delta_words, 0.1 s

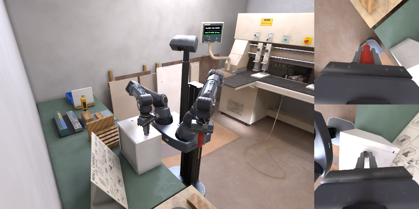R -71 677 1005, 0 100 0, -59 0 -81, 13. L 227 624 837, 0 100 0, -98 0 18, 27. Base. Camera 946, 0 43 90, 100 1 0

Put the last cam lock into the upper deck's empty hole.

R right 1 down 2 away 3 tipaway 0 close 13 L right 0 tipaway 0 close 27 B500500500
